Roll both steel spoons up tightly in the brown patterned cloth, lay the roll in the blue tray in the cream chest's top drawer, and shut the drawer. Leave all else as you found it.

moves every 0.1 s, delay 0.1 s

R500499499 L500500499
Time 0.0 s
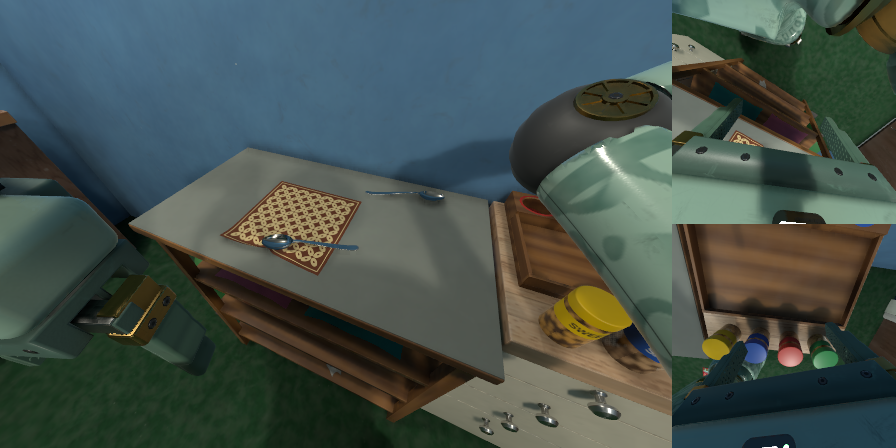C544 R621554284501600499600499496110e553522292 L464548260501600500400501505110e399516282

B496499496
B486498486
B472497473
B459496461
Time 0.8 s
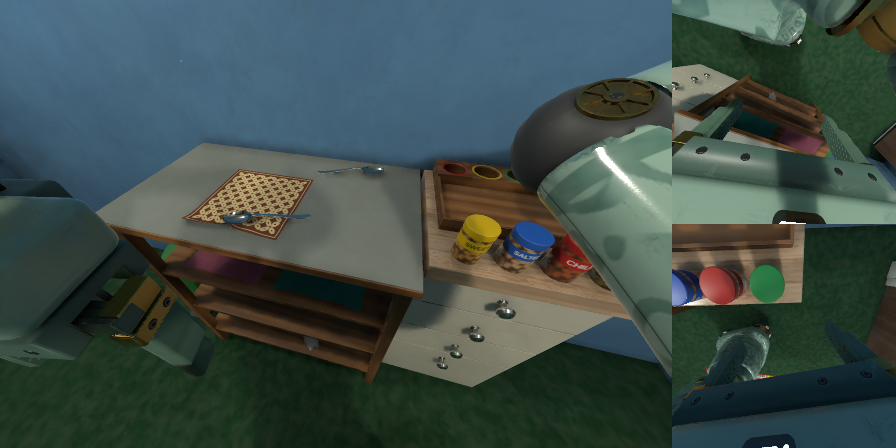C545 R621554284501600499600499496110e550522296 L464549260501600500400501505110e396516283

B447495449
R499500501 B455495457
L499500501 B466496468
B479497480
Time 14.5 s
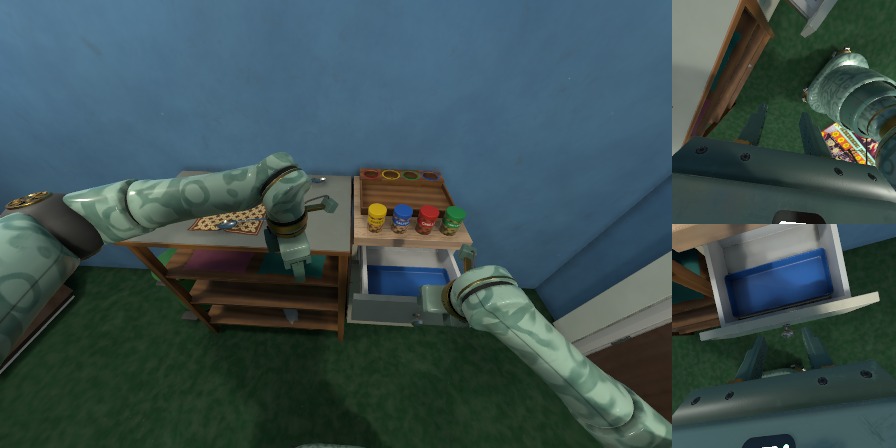C544 R557625307503591542600499494049e607603243 L482605317500600500533500406045e412553298

Re526467519
R500496502498500501495e519468522
R501480510490500501500e509465535
R502465518482500501493e499462546
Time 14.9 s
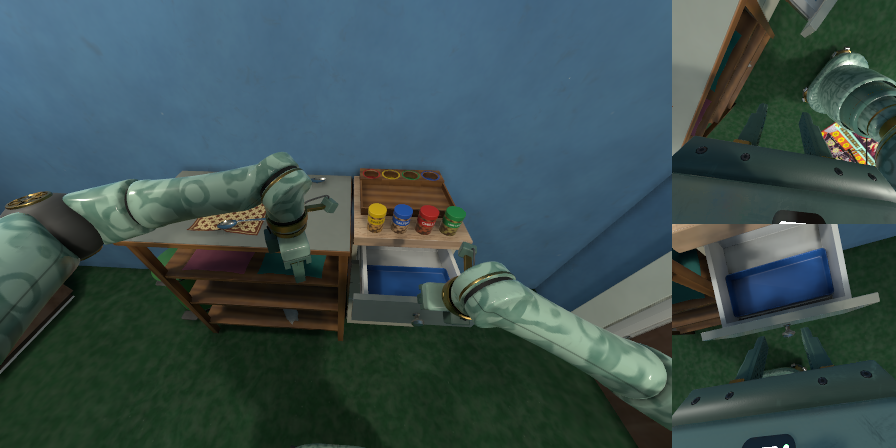C544 R557624308503592539600500494044e618589252 L482605317500600500533500405045e412553298

R501457521479500502500
R500460518480499502500
R500474511488499501500
R500490504
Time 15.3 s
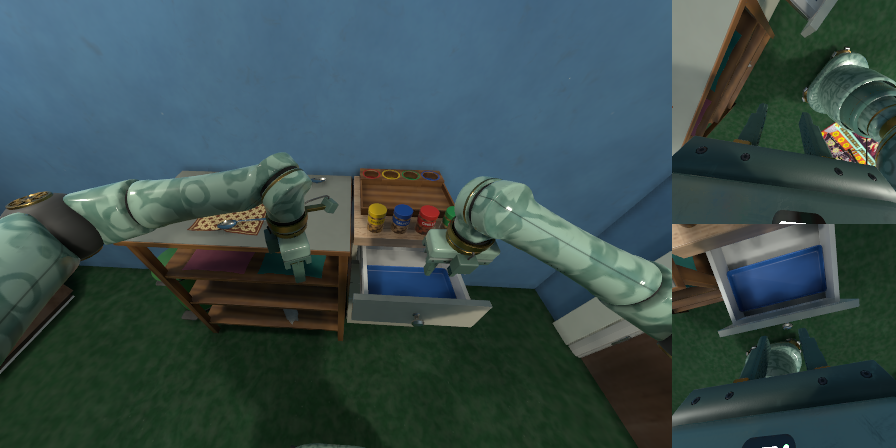C544 R558607317501599512600499494040e616572270 L482606317500600500533500405045e412553298

R500498500499500500500
hold
hold
hold
B501501500
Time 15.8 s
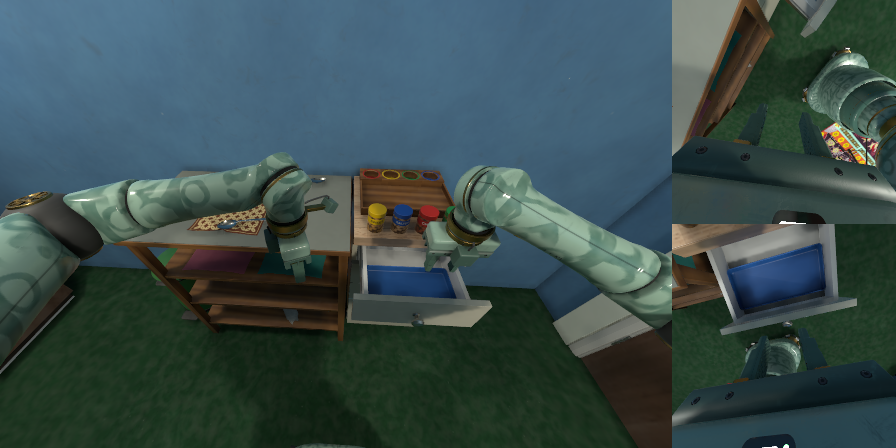C544 R558606317501600510600499495040e615569273 L482605317500600500533500405045e412553298

B502504500
B504507500
B507511500
R500499500 B509515500
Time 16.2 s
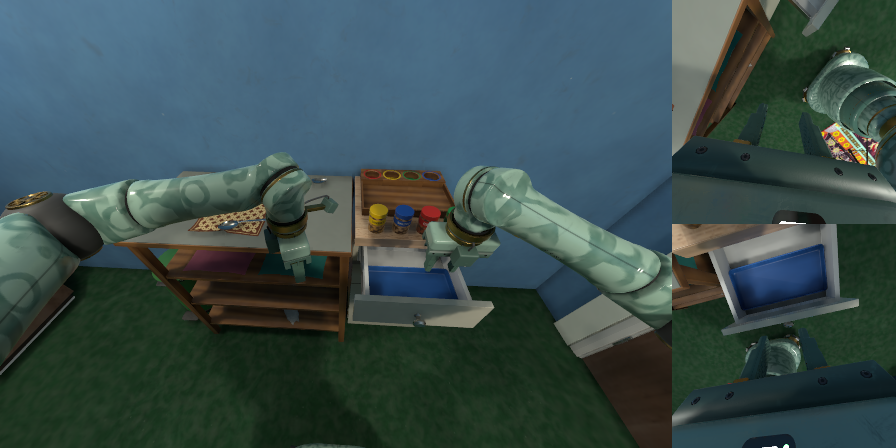C544 R558606317501600510600500495040e614569273 L482605317500600500533500406045e411553298

B511518500
B513521500
B515524499
B517527499
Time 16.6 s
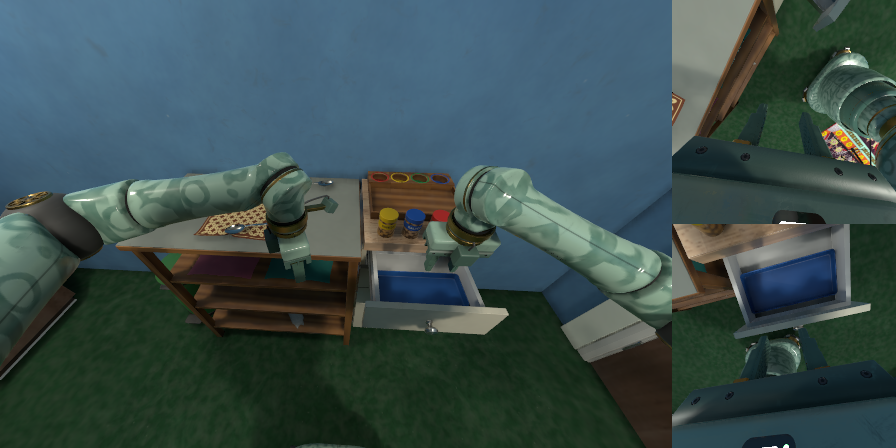C544 R558606317501600510600500495040e615569273 L482605317500600500533500405045e412553298

B518530500
B520532500
B521534499
B522536499
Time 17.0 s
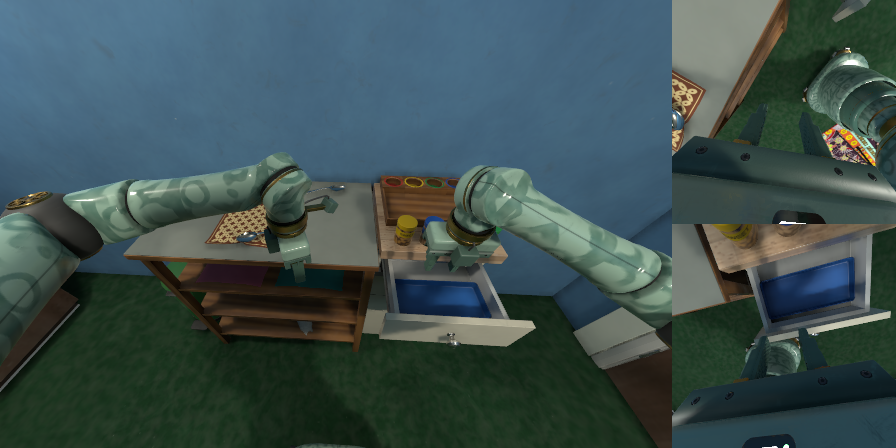C544 R558606317501600510600499495040e615569273 L482605317500600500533500405045e412553298

B523538500
B524539500
B525539499
B525540499
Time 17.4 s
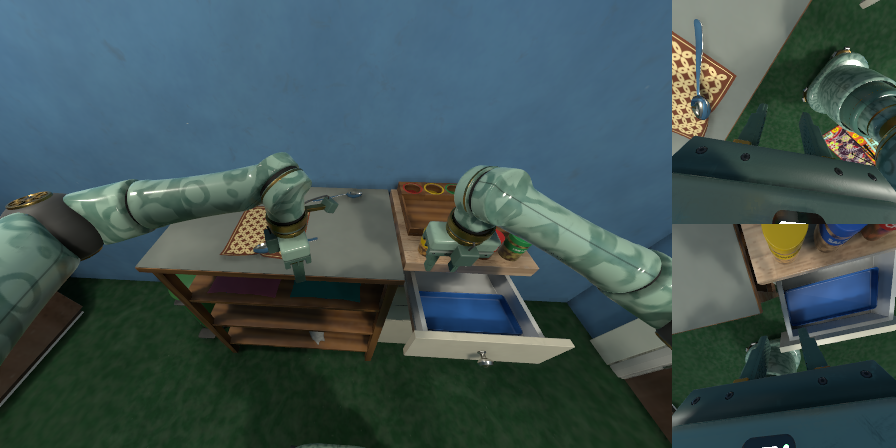C544 R558606317501600510600499495040e615569273 L482605317500600500533500405045e412553298

B525541500
B525541500
B525540499
B525539499
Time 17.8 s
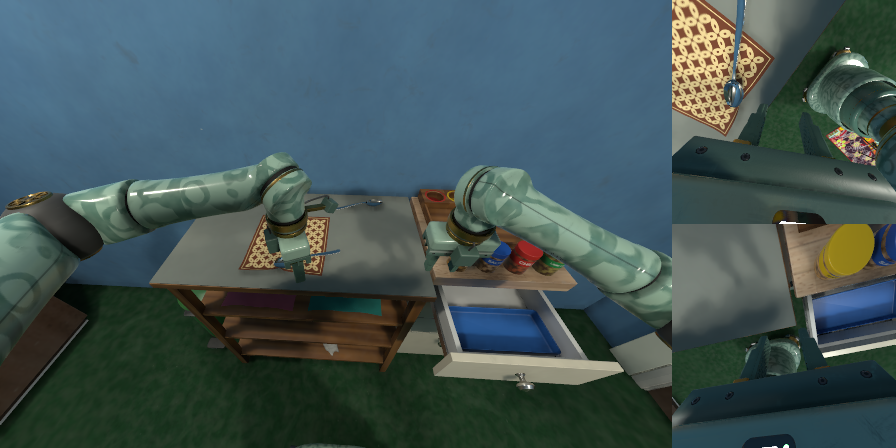C544 R558606317501600510600499495040e616569273 L482605317500600500533500405045e412553298

B524538500
B523537500
B522536499
B521534499
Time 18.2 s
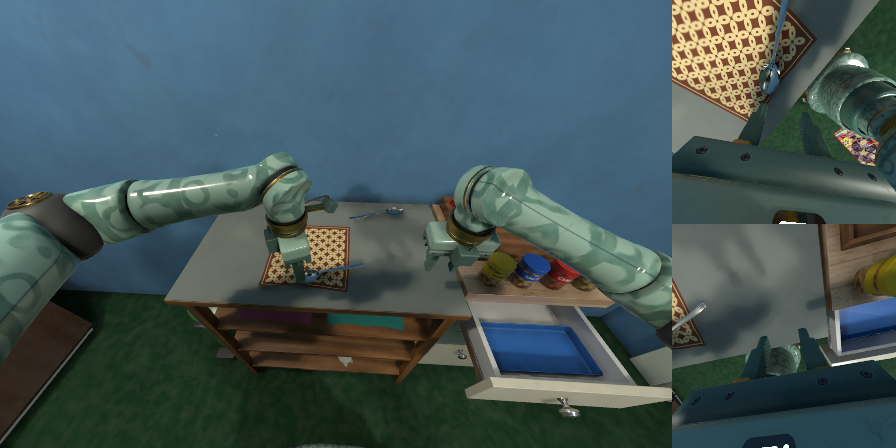C544 R558606317501600510600499495040e615569272 L482606317500600500533500405045e412553298

B519531500
B517528500
B516526500
B514523500
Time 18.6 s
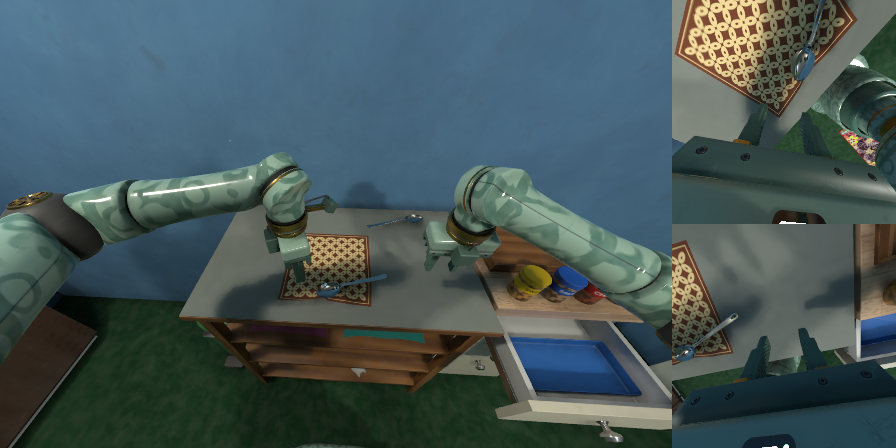C544 R558606317501600510600499495040e615569272 L482606317500600500533500405045e412553297

B512520500
B510517500
B508513499
B506509499
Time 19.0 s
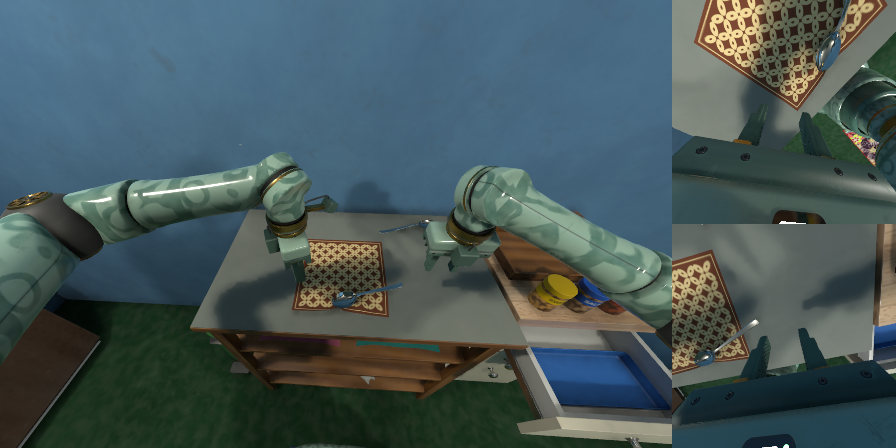C544 R558606317501600510600499495040e615569273 L482605317500600500533500405045e412553298

B504506500
hold
hold
hold
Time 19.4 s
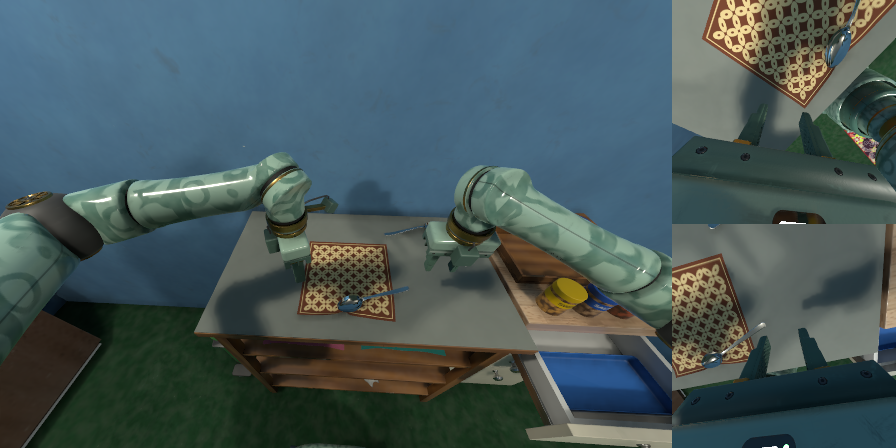C544 R558606317501600510600499495040e615569272 L482605317500600500533500405045e412553298

hold
hold
R502501514500486498500 L520507498
R505503529500472496500 L541514497
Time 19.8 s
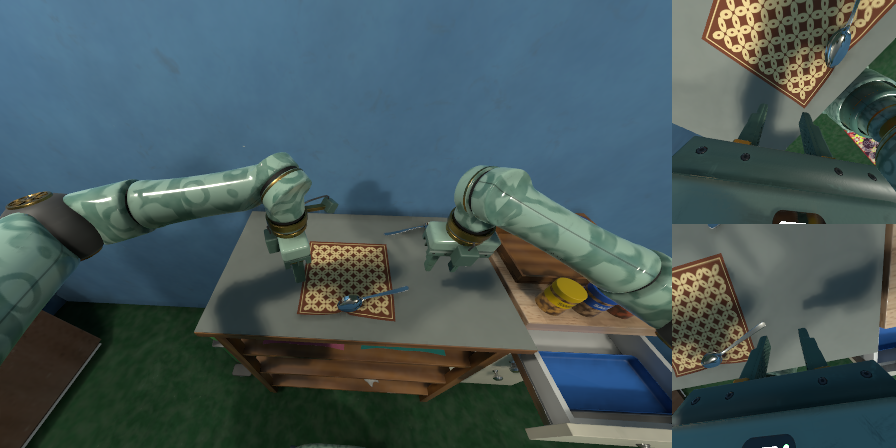C544 R558606317501600510600499495040e615569273 L482605317500600500533500405045e412553298

R507505535500467495500 L550517497
R507504535501467495500e479517509 L549516497
R506503534501467495500e476517509 L548516496
R506504534501467495503e475514510 L549516496
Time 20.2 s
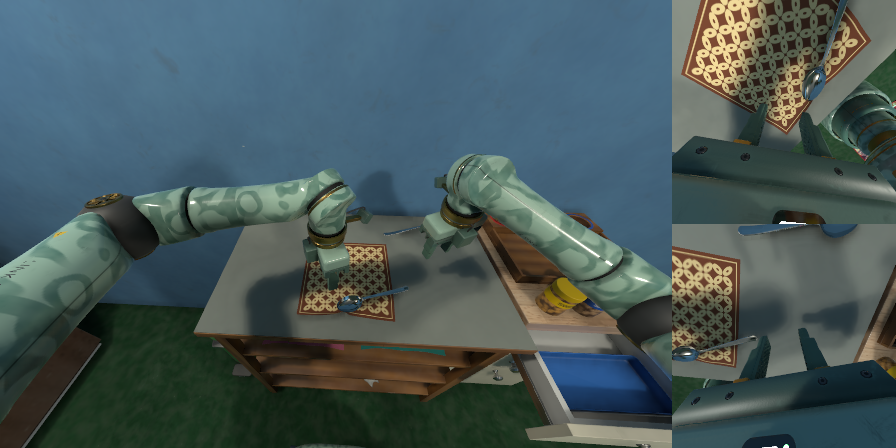C544 R560608331502599511592494539040e608574276 L501612316499600500533500405045e430558302

R506504535501467495500e474511511 L549516497
R506505534501467495500e473508511 L545517497
R506504534501466495500 L531519498
R505503534501466495500 L515519498
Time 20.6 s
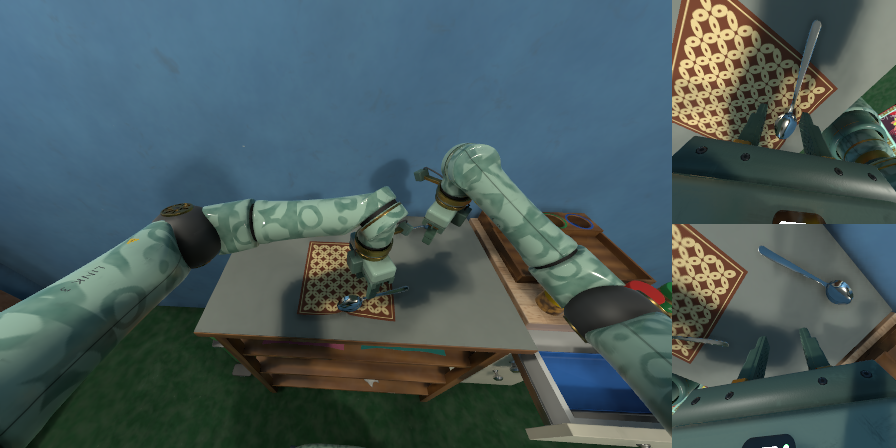C544 R562610344501599512566490574043e597579281 L520618315499600500532500405045e451562301

R505503535501467495500 L506513499
R505504535501467495500 L502507500
R506503535502466495500
R505503532502469496500
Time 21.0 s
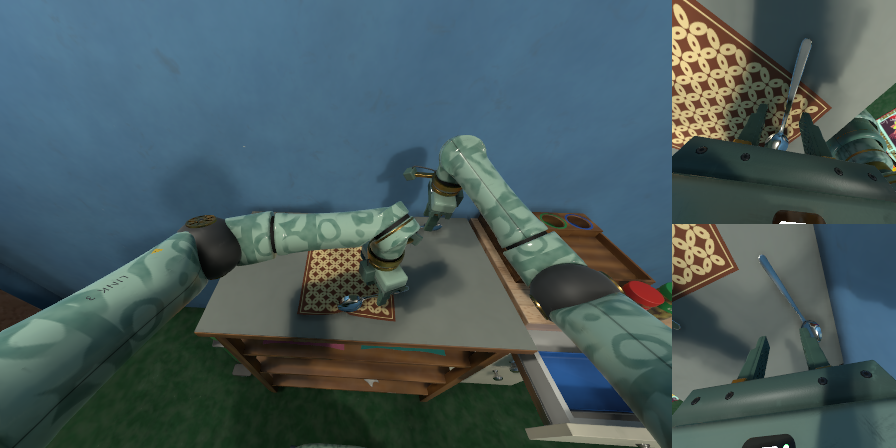C544 R565613361500599513515487598043e587575288 L527626314500600500532500405045e456566300

R503501520502481497500
hold
hold
hold
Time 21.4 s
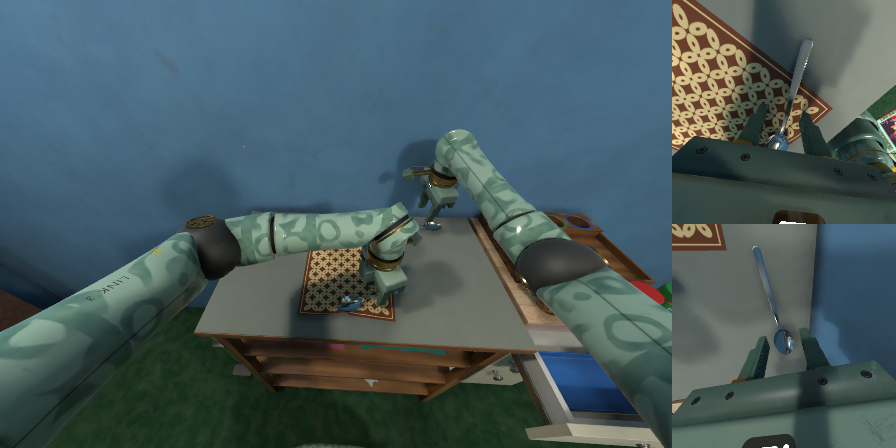C544 R566614370500599515485486598043e581569292 L526626314500600500532500405045e455566300

hold
R500499500500499500500
L499500499500501500491
R500499500500500500500 L497500498
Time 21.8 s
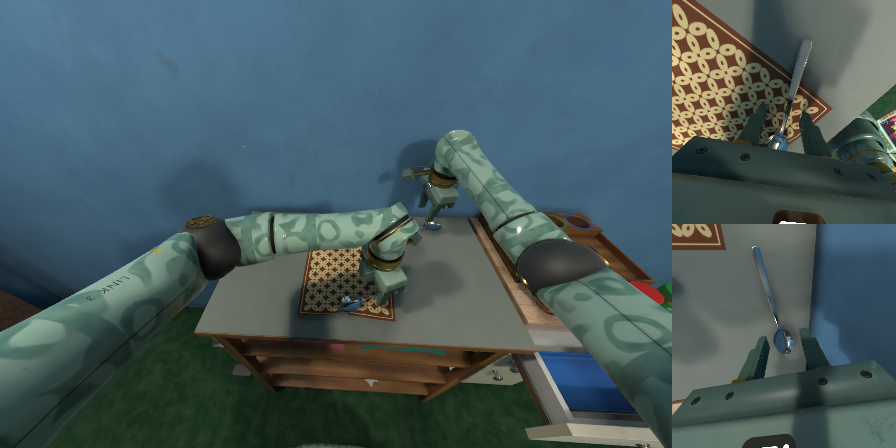C544 R567614370500599515485485598043e582569292 L526626314500600500532500405045e455566300

L496500497500501500500
L495501497500501500500
L494501497500501500494
L495501497500501500500
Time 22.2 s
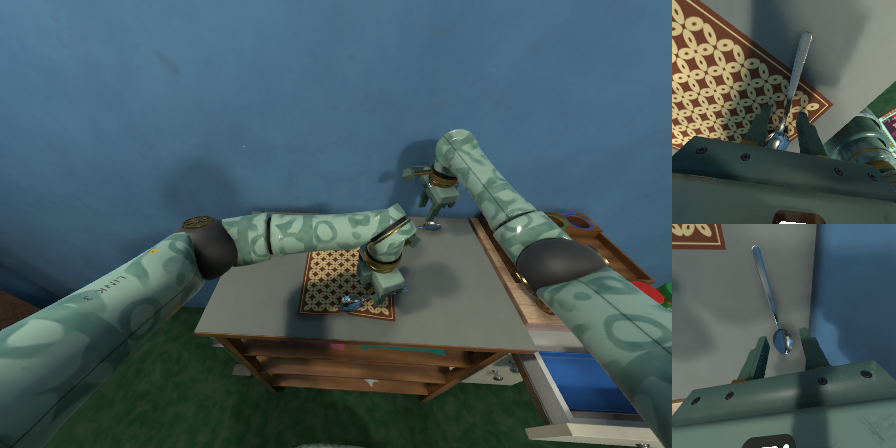C544 R567614371500599515485485598043e581569292 L525626313500600500531500405036e454566300

L496502497500501500500
L496502497500501500500
L497503498500501500500
L498505499
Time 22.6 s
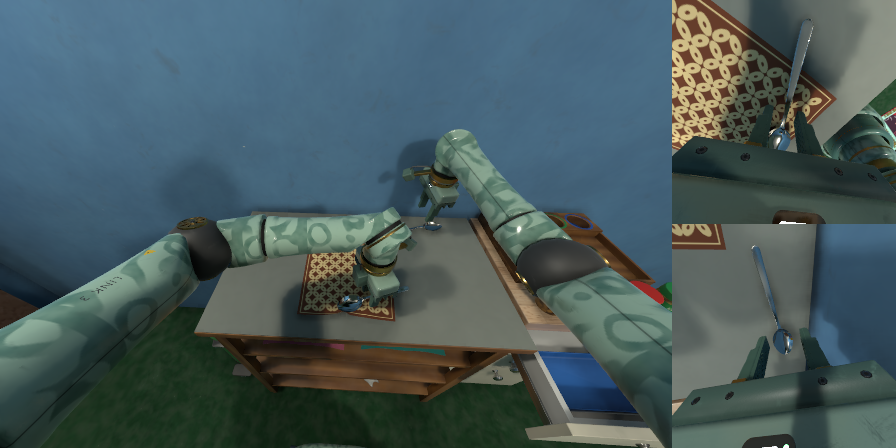C544 R567614371500599515485485598043e581569292 L523627312500600500529500404030e451567300

L499505500
L500505500
L500505500
L500505500
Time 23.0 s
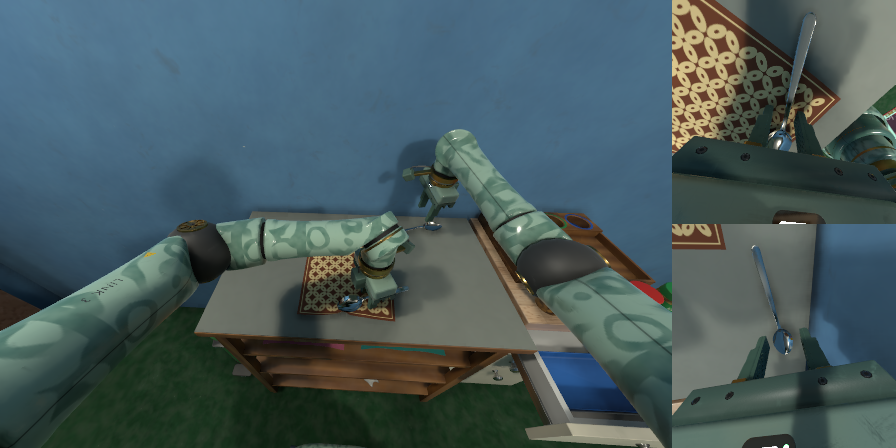C544 R567614371500599515485485598043e581569292 L522630312500600500529500404030e451568300

L500499499
hold
L500500500
hold
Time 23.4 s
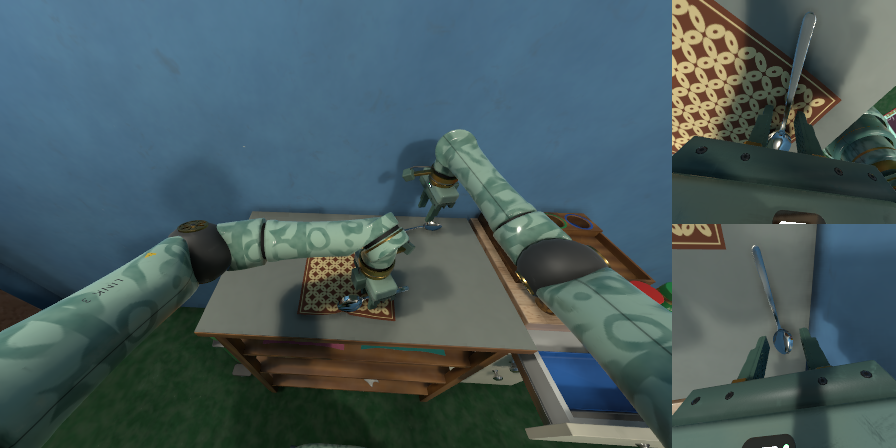C544 R567614371500599515485485598043e581569292 L522630312500600500529500404030e451568300

hold
hold
L500496500
L500492500500500500490
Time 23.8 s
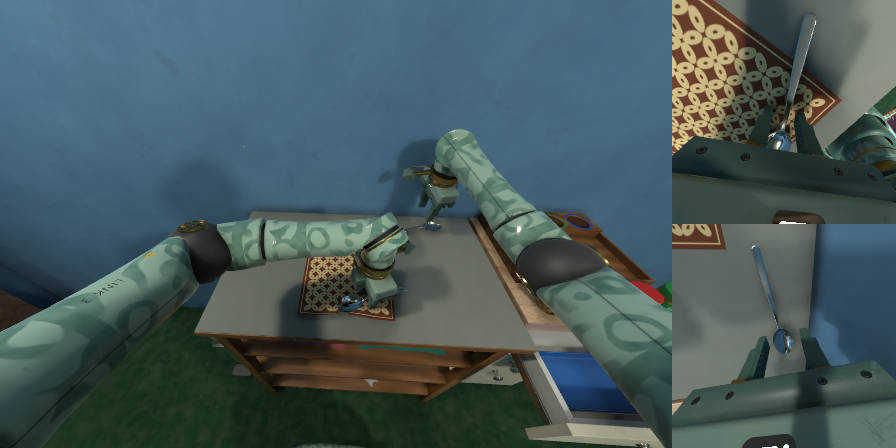C544 R567614371500599515485485598043e581569292 L523630312500600500529500404030e451568300

L500493499500500500492
L500497499500500500480
hold
hold
